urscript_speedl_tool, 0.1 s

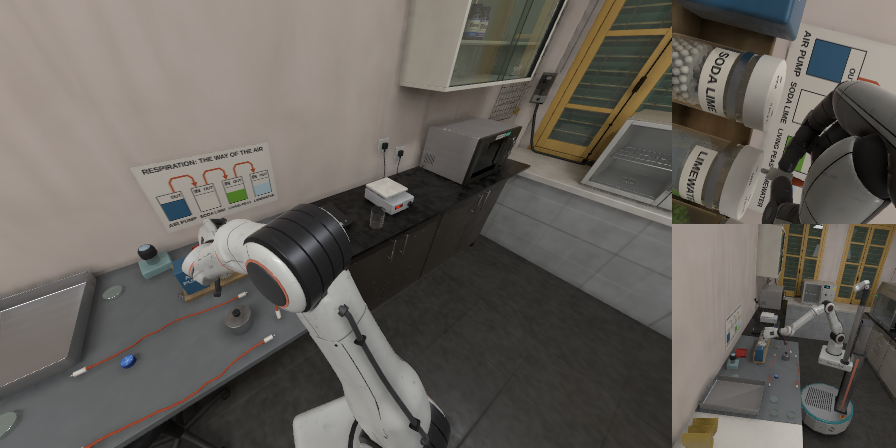R -367 553 636, 32 43 84, -93 -2 37, 0, tips 25 51 154, 26 79 157, 9 64 88, -15 61 79, -31 60 72. Base. Camera 719, 0 62 79, 100 0 0

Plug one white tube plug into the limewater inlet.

speedl(in_tool([0.018, -0.006, 0.018, 0.00, 0.00, 0.00]), a=5)
rq_move(254)
set_thumb([0.006, 0.027, -0.010])
set_index([0.005, -0.019, -0.018])
set_middle([0.000, -0.007, 0.009])
set_ring([0.000, 0.000, 0.000])
set_little([0.000, 0.000, 0.000])
set_base([0.000, 0.000, 0.00])
